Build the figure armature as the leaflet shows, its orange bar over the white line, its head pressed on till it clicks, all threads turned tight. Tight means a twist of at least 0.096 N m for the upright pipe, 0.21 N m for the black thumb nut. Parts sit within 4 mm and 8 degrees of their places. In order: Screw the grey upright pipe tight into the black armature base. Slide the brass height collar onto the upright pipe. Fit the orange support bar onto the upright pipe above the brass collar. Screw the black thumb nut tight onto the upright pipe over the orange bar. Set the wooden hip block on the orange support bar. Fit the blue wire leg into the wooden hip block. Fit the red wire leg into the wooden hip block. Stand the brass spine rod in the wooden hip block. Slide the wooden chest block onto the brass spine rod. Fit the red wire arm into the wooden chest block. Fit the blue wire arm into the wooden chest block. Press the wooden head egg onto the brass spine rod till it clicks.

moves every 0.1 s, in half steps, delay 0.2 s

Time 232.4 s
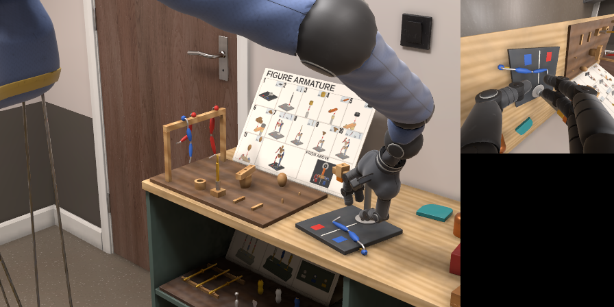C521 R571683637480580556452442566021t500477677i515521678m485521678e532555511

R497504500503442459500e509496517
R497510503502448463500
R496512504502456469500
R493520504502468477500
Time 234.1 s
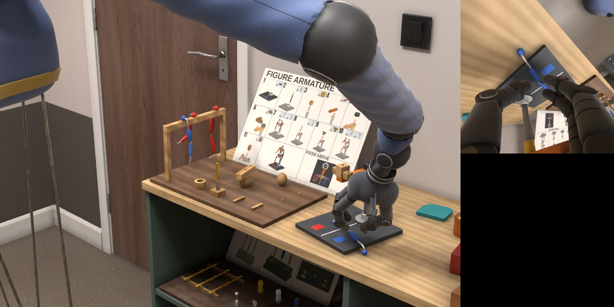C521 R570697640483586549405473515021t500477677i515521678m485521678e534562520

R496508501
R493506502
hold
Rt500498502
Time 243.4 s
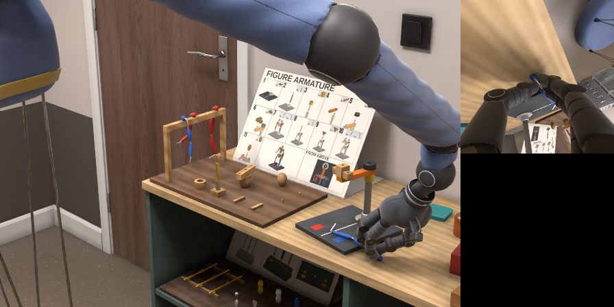C521 R580701622469586541405473485003t500492674i515509680m485527678e537562526

R499496496
hold
hold
hold
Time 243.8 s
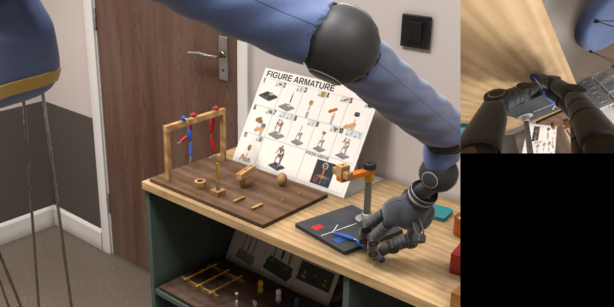C521 R581701620469586541405472485003t500492673i515509680m485527678e537562526

Rt500499501i500499499
Rt500501500i500500501
Rt500499500i500502500m500502500
Rt500497500i500503500m500503500
Rt500495500i500504499m500505500
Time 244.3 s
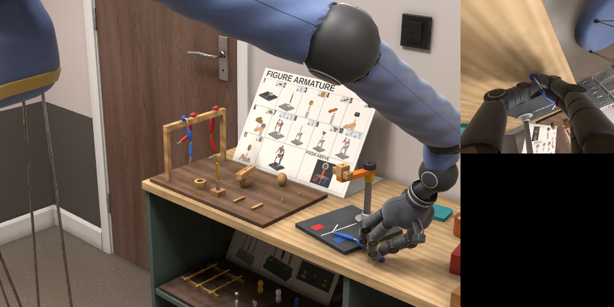C521 R580701620469586541405473485003t500492674i515509681m485527678e537562526

Rt500490501i500509499m500505500
Rt500490502i500512499m500501500
Rt500492502i500509499m500498500
Rt500495502i500504499m500495500
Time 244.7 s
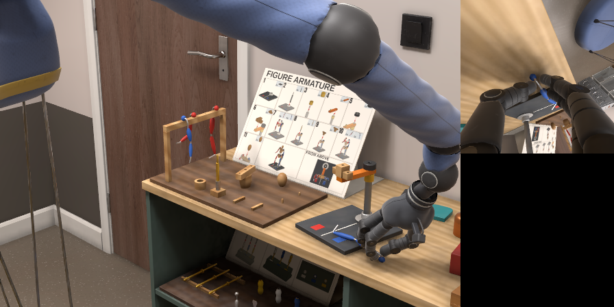C521 R580701620469586541405472485016t500485674i515515680m485532678e537562526

Rt500497501m500493500
Rm500493500
Rm500494500
hold
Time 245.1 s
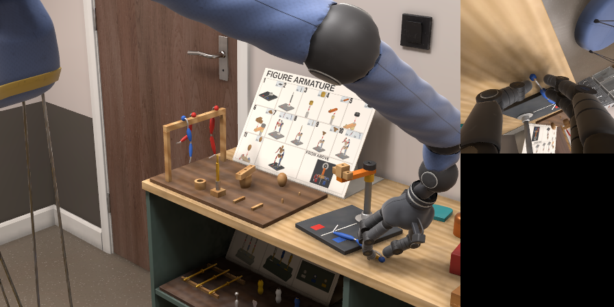C521 R580701620469586541405472485023t500479676i515521678m485526678e537562526

hold
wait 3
R490494510
R483494520
R479494527501498499500
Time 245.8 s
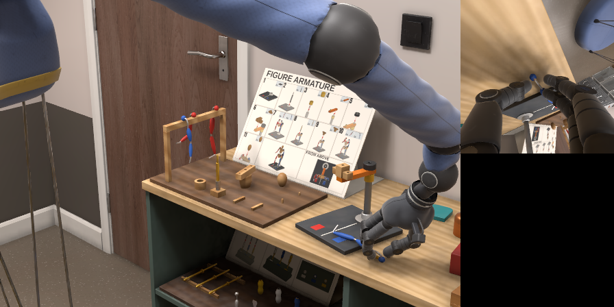C521 R580701620469586541405472485021t500478676i515521678m485522678e537562526

R481496526
R479496524
R481498523
R485500519501498499500
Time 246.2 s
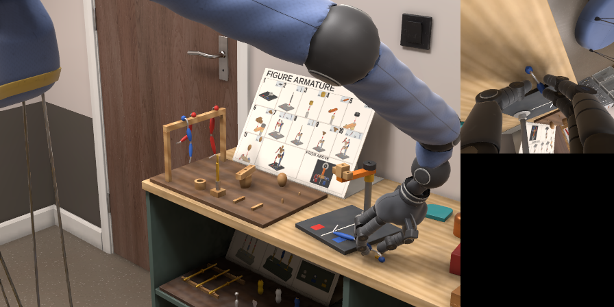C521 R577701626469585542405473484021t500478676i515521678m485522678e537563527

R488500516
R489500512
R490498507
R494498503
